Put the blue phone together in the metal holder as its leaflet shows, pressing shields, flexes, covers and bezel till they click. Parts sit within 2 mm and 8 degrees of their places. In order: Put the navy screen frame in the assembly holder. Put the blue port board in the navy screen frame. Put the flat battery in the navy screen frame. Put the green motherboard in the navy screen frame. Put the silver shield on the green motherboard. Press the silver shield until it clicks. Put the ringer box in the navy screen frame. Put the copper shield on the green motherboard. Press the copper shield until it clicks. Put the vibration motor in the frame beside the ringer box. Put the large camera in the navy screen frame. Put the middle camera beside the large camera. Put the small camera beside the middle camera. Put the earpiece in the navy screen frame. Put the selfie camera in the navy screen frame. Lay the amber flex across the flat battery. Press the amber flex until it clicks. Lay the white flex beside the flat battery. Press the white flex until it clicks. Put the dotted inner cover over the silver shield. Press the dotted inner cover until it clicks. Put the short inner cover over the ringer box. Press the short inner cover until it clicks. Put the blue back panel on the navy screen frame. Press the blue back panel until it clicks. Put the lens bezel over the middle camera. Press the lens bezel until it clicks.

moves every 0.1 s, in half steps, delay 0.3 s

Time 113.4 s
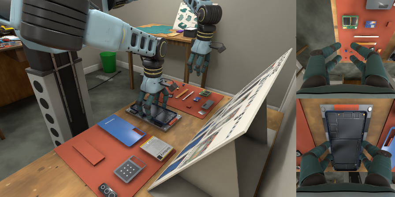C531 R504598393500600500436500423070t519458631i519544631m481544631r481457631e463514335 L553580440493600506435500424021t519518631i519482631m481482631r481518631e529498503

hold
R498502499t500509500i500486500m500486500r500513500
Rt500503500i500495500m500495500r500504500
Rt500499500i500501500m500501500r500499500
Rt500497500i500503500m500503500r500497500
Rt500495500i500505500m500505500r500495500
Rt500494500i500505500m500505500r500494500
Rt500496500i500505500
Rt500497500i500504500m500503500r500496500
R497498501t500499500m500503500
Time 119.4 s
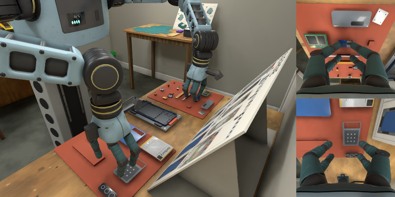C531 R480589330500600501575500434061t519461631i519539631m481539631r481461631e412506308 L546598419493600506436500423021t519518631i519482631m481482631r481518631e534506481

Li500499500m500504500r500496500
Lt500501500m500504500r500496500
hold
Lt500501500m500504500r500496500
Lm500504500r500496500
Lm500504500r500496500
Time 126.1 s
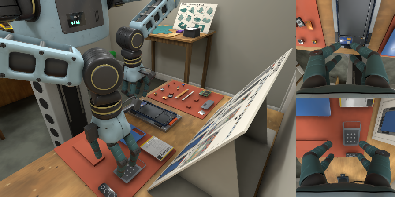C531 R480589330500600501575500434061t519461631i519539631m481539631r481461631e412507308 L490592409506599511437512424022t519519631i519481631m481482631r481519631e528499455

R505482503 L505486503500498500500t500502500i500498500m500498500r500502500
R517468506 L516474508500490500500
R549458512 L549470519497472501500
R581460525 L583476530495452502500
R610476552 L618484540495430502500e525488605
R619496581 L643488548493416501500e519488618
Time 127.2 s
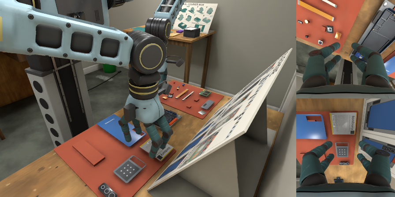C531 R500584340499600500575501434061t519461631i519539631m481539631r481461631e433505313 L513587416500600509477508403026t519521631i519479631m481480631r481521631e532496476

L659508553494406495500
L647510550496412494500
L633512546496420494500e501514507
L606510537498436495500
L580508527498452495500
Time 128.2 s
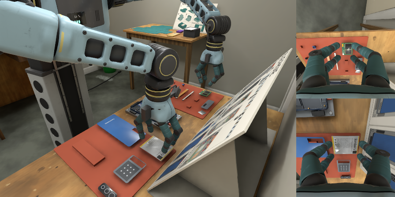C531 R506592349500600500575500434061t519461631i519539631m481539631r481461631e443509317 L565589433499600500576501435026t519521631i519479631m481480631r481521631e532501494

hold
hold
L496498498
R496500498
hold
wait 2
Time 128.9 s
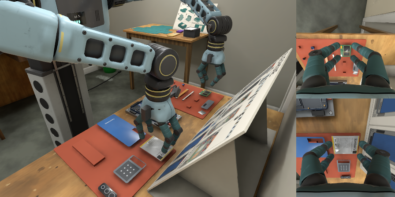C531 R506592349500600500575500434061t519461631i519539631m481539631r481461631e443509317 L566589433500600500577500436026t519521631i519479631m481480631r481521631e532501494

hold
R497508501
R497520501
R497528501503500499500
R497530501
R497522501
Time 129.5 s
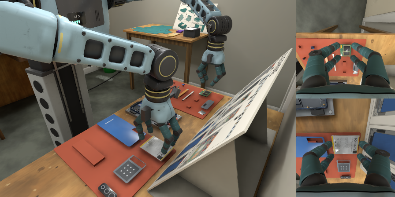C531 R506594349500600500575500434061t519461631i519539631m481539631r481461631e443509317 L566589433500600500577500436026t519521631i519479631m481480631r481521631e532501493

hold
hold
hold
hold
Rt500505500i500495500m500495500r500505500
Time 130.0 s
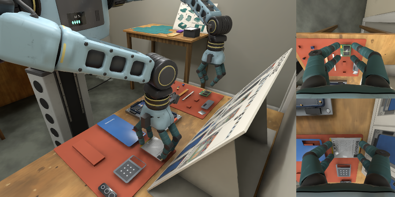C531 R506598349500600501575501434061t519461631i519539631m481539631r481461631e443511317 L566589433500600500577500436026t519521631i519479631m481480631r481521631e532501493

hold
Rt500505500i500495500
Rt500500499i500495500m500495500r500505500
Rt500501500i500498500m500498500r500502500
Rt500505499i500493499m500493499r500507499
Rt500506500i500491499m500491499r500510499
hold
R499496502
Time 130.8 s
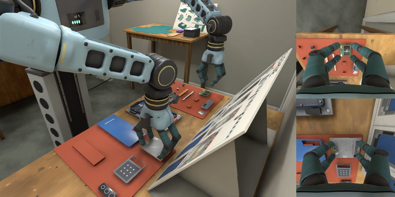C531 R506598349500600501575501434055t519464631i519536631m481536631r481464632e443512317 L566589433500600500577500436026t519521631i519479631m481480631r481521631e532501493

R499488502
R499482502e505488503
R497476501
R498478499
hold
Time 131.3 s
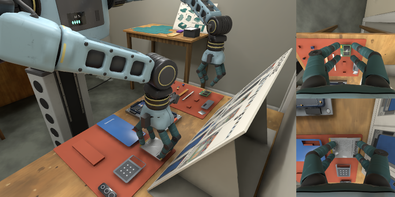C531 R506597349500600501575501434048t519470631i519534631m481534631r481462632e443511317 L566589433500600500577500436026t519521631i519479631m481480631r481521631e532501493

R498492499
hold
hold
R498480504e498502499 Le499512502
R498466510
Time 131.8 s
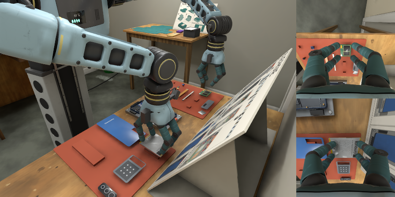C531 R506594349500600501575501434047t519470631i519534631m481534631r481462632e443509317 L566589433500600500577500436026t519521631i519479631m481480631r481521631e532500493

R496458542
R492462578
R489474617500498500500
R487482640r500512498
R487492653500496500500
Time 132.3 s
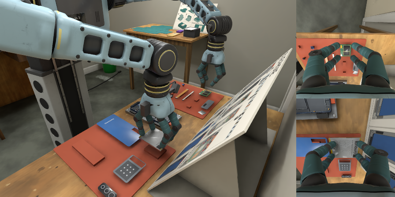C531 R506590352500600501575500434047t519470631i519534631m481534631r481462632e442508317 L566589433500600500577500436026t519521631i519479631m481480631r481521631e532501494

R486502655
R485510648
R487520631
R489532594503498499500e549520554
R492540554
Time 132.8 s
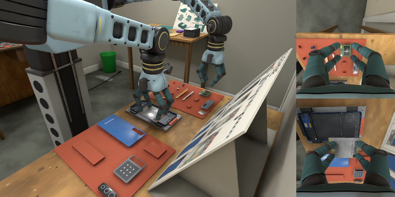C531 R504588383500600500576500435047t519470631i519534631m481534631r481462631e456509327 L566589433500600500577500436026t519521631i519479631m481480631r481521631e532502494

R494532522
R497520507
hold
hold
hold
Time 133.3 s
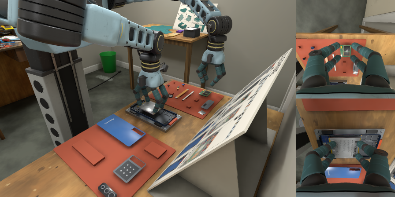C531 R503593395500600501577501436047t519470631i519534631m481534631r481462631e463512334 L566589433499600500577500436026t519521631i519479631m481480631r481521631e532502494

hold
R498504499
R498510499
R498514499
R496514498
hold
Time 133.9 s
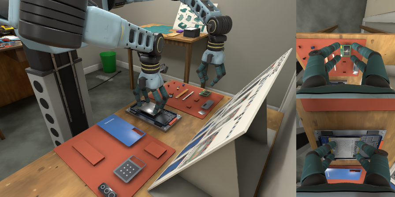C531 R503595395500600501577501436047t519470631i519534631m481534631r481462631e463513335 L566589433500600500577500436026t519521631i519479631m481480631r481521631e532502494

hold
hold
R497500501
hold
hold
hold
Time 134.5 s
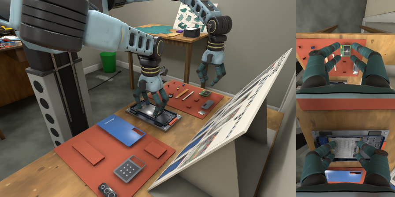C531 R503597395500600501577501436047t519470631i519534631m481534631r481462631e463513335 L566589433500600500577500436026t519521631i519479631m481480631r481521631e532502494

Rt500498500i500496499m500496499r500508499
Rt500493501i500502500m500501500r500503500
Rt500490501i500505500m500505500r500499500
Rt500491500i500506500m500506500r500498499
Rt500493500
Rr500498500
Rt500499500r500499500
R498498499t500501500
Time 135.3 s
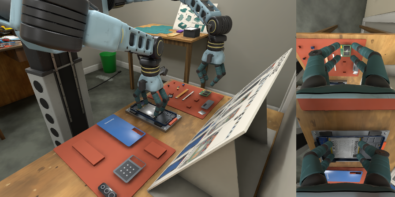C531 R503597395500600501577501436060t519461631i519538631m481538631r481461631e463514335 L566589433500600500577500436026t519521631i519479631m481480631r481521631e532502494

R498490499
R498480499
R498472499
R497470501
R497478501
hold
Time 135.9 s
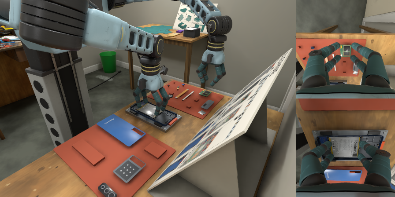C531 R503595395500600501577500436063t519460631i519540631m481540631r481460631e463512334 L566589433499600500577500436026t519521631i519479631m481480631r481521631e532502494

R498494499
hold
hold
hold
R495484491t500512500i500488500m500488500r500512500 L495488496
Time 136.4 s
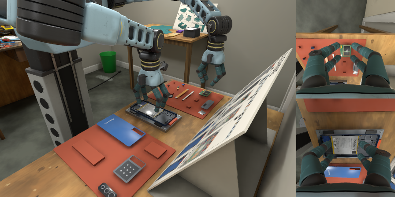C531 R503592395500600501577501436063t519460631i519540631m481540631r481460631e463511334 L566589433499600500577500436026t519521631i519479631m481480631r481521631e532502494

R492468479 L493480492
R482458445t500508500i500493500m500493500r500508500 L481492480
R471456407500502500500t500504499i500493499m500493499r500507499 L471512468501500498500
R461456368t500502500i500497500m500497500r500503500 L473530469
R454456345t500504499i500495499m500495499r500505499 L480534477
R450460335499502502500t500500501i500500501m500500501r500500501 L489526490
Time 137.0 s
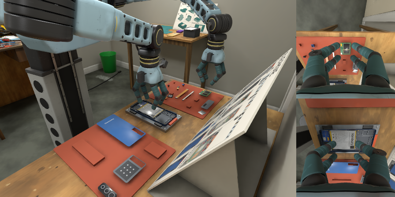C531 R501587390501600501577500436043t519470631i519530631m481530631r481470631e460509331 L565588431500600500577500436026t519521631i519479631m481480631r481521631e532501494

R448468329t500501500i500500501m500500501r500500501e361480430
R448486329497502501500t500499500i500501500m500501500r500499500e365490445 L497506501498500499500
R448508329 L497502501
R452532340497502501500
R456550355
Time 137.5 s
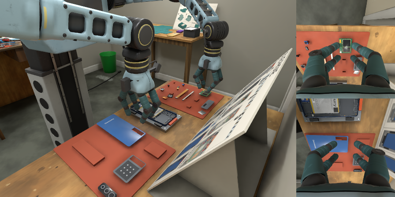C531 R493580360501600502576500435038t519473631i519527632m481527631r481472631e438504315 L562593428500600500577500436026t519521631i519479631m481480631r481521631e533503490

R464550385496502503500
R472542414
R481528447
hold
hold
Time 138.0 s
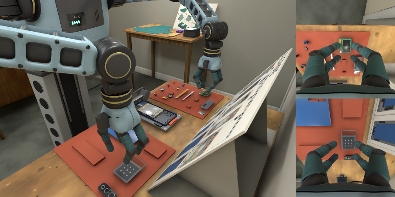C531 R484587330500600501575500434039t519472631i519527631m481527631r481472631e415507309 L562593428500600500577500436026t519521631i519479631m481480631r481521631e533503490

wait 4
R499498502
hold
R501498503 L498498504
hold
R499498502
L499500502
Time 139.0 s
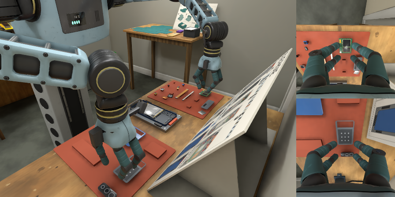C531 R483589327500600500575500434039t519472631i519527631m481527631r481472631e414508309 L562593428500600500577500436026t519521631i519479631m481480631r481521631e533503490

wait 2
L499510502
L499520502
L499528502
L499530502
L497524501
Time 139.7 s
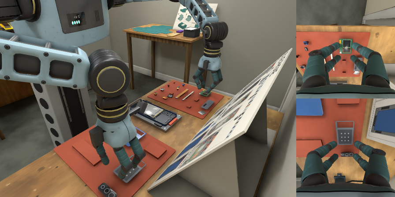C531 R483589327500600500575500434039t519472631i519527631m481527631r481472631e414507309 L562594428500600500577500436026t519521631i519479631m481480631r481521631e533503490

L497512501500500500500
hold
hold
L499500502t500496500i500504500m500505500r500495500
hold
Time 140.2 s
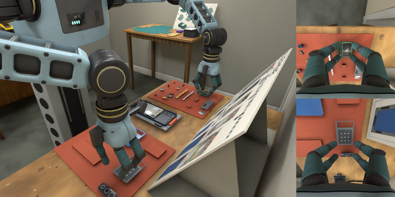C531 R483589327500600500575500434039t519472631i519527631m481527631r481472631e414507309 L562598428500600500577500436026t519521631i519479631m481480631r481521631e533505489

Lt500496500m500505500
Lt500496500i500504500m500502500r500495500
Lt500499500i500501500m500503499r500498499
Lt500496498i500506498m500508497r500493497
hold
L497494501
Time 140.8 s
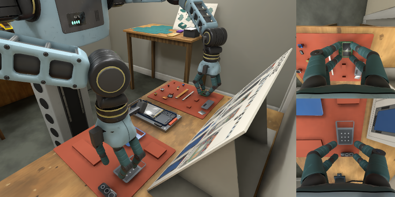C531 R483589327500600500575500434039t519472631i519527631m481527631r481472631e414507309 L562598428500600500577500436020t519517631i519482631m481482632r481517632e533505489

L497486501t500496499
L499478502
L499476502
L498480499
hold
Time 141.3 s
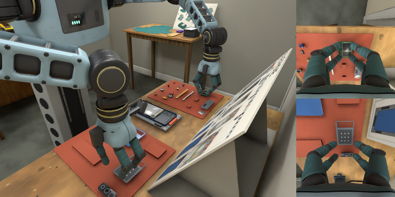C531 R483589327500600500575500434039t519472631i519527631m481527631r481472631e414508309 L562597428500600500577500436020t519518631i519482631m481482631r481518631e533505489

hold
L499498502
hold
hold
L495480497
L487464490
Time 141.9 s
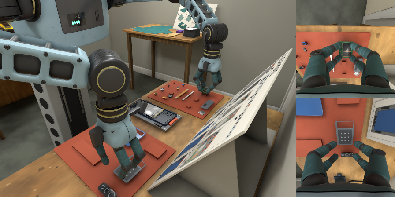C531 R483589327500600500575500434039t519472631i519527631m481527631r481472631e414507309 L562595428500600500577500436020t519518631i519482631m481482631r481518631e533504490

L459458465
L426466436
L399476410e501480436
Re504498500 L382482393e500484416
L374488387501500503500e496488401
L371494386
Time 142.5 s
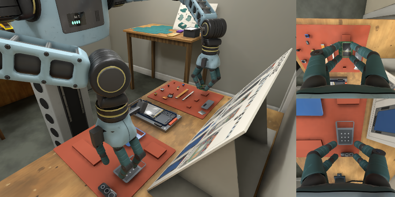C531 R483589327500600500575500434039t519472631i519527631m481527631r481472631e414507309 L557590424500600500577500436020t519518631i519482631m481482631r481518631e533501488

L368500386
L368506386
L373512389499502502500
L384518399
L413530426
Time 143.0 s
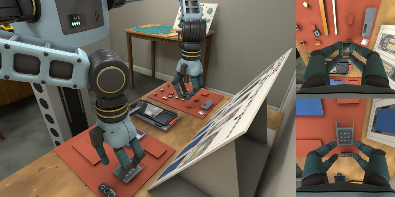C531 R483589327500600500575500434039t519472631i519527631m481527631r481472631e414507309 L533588402500600501577501436020t519518631i519482631m481482631r481518631e532499470

L445540456
L474534481
hold
L497508501
hold
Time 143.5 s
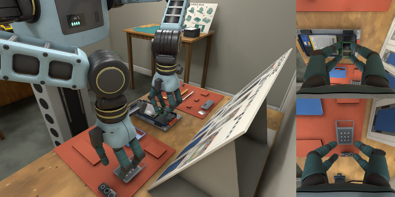C531 R483589326500600500575500434039t519472631i519527631m481527631r481472631e414507309 L513592383499600502576502435020t519518631i519482631m481482631r481518631e526503451

hold
hold
hold
hold
L500500504
hold
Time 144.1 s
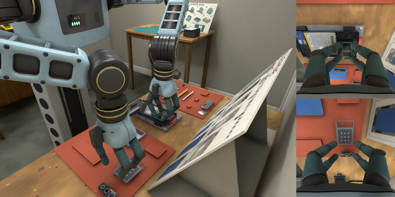C531 R483589327500600500575500434039t519472631i519527631m481527631r481472631e414507309 L512595383499600501576501435020t519518631i519482631m481482631r481518631e526505449

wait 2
L500502504498498499500
L500508504
L500510504
L498510504
L499508502
L499504502
hold
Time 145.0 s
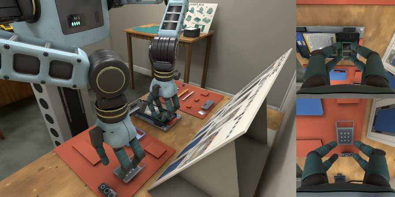C531 R483589327500600500575500434039t519472631i519527631m481527631r481472631e414507309 L512596383499600500577501436020t519518631i519482631m481482631r481518631e526505450

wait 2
Lt500498499i500504498m500505498r500495498
Lt500501500i500500499m500500499r500500499
Lt500503500i500497500m500497500r500503500
Lm500496500
hold
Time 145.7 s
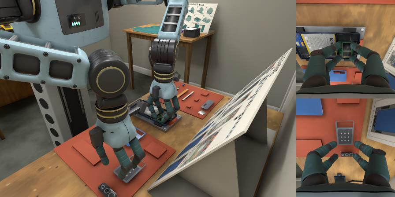C531 R483589327500600500575500434039t519472631i519527631m481527631r481472631e414507309 L512597383499600500577501436020t519518631i519482631m481482631r481518631e526506449

L499496502m500498500
L499488502
L498480504
L498474504
L498472504
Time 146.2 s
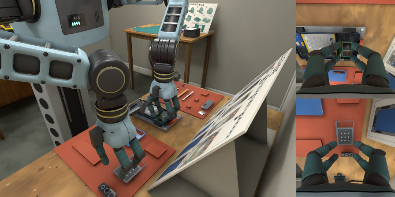C531 R483589327500600500575500434039t519472631i519527631m481527631r481472631e414507309 L512597383499600500577501436025t519521631i519480631m481479631r481520631e526506449

L501478503
L501486503
hold
hold
hold
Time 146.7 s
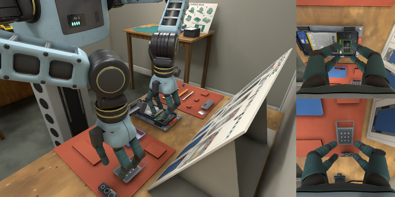C531 R483589327500600500575500434039t519472631i519527631m481527631r481472631e414507309 L512592383500600500577500436025t519521631i519479631m481479631r481520631e526503450

L505484504500502500500t500496500i500504500m500505500r500496500
L516472508500504500500
L548470516498512499500t500496500i500504500r500496500
L582478523497522501500t500496500i500504500m500505500r500496500
L617490533497530501500t500499499i500502499m500503499r500498499
L639500539496536503500t500496499i500506498m500506498r500494498
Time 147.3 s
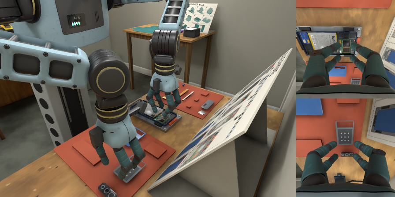C531 R483589327500600500575500434039t519472631i519527631m481527631r481472631e414507309 L514590383500600500576500435019t519517631i519482631m481482631r481518631e527502452

L640510540496536503500t500499500i500502500m500502500r500498500
L628520538497532501500t500497500i500505499m500505499r500495499
L591532528498524499500
L551540518t500499500i500501500m500501500r500499500
L523532508t500498499i500503499m500504499r500496499
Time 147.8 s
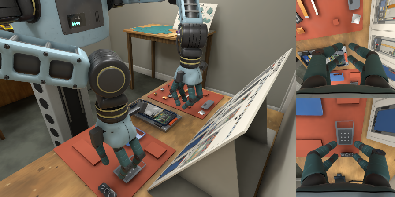C531 R483589327500600500575500434039t519472631i519527631m481527631r481472631e414507309 L537589389497600498561500421011t519514630i519487630m481488630r481513630e531505461

L507518503t500501501i500497502m500496502r500503502
L501508503
hold
hold
Lm500499500r500501500
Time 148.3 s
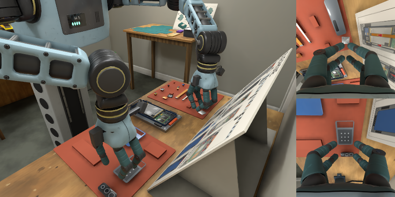C531 R483589327500600500575500434039t519472631i519527631m481527631r481472631e414507309 L546594392498600498554500416007t519512630i519489630m481490630r481511630e531509462

L499500502
L497508501
L497520501
L496528503
L498530504
L498524504499500502500
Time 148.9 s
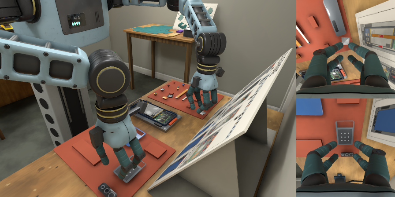C531 R483589327500600500575500434039t519472631i519527631m481527631r481472631e414507309 L546595392498600498554500416011t519513631i519487631m481486631r481513631e531510461

hold
hold
L499502502500500500500
hold
hold
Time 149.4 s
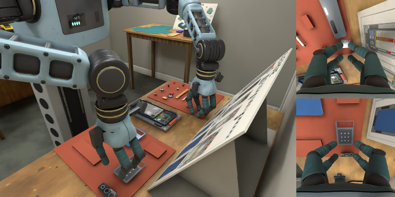C531 R483589327500600500575500434039t519472631i519527631m481527631r481472631e414507309 L546600392497600498554500416010t519513631i519487631m481486631r481513631e530513460

Lt500495500i500505500m500505500r500495500
hold
Lt500495500i500506500m500505500r500495500
L499502502t500495500i500507500m500505500r500495500
Lt500499500i500507499m500505500r500495500
